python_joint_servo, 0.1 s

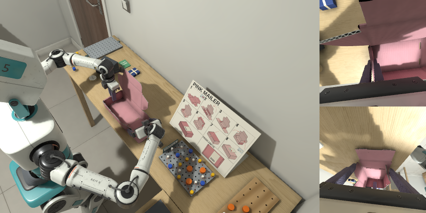R joints 72 62 -75 95 -62 62 -58, 500 -181 39, 11 70 -71, -99 16 1, 128. L joints 89 21 -83 85 -92 97 -117, 498 83 41, 0 2 -100, -1 -100 -2, 9. Torso joints 299. Base. Camera 123 -796 1125, 40 47 -79, 76 -65 0
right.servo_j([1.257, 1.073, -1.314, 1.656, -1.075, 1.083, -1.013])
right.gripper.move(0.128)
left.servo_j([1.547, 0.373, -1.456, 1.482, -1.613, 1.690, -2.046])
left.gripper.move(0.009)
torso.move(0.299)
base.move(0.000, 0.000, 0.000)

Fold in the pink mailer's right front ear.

right.servo_j([1.247, 1.004, -1.298, 1.561, -1.025, 1.169, -1.151])
right.gripper.move(0.118)
left.servo_j([1.549, 0.363, -1.463, 1.477, -1.617, 1.695, -2.050])
left.gripper.move(0.005)
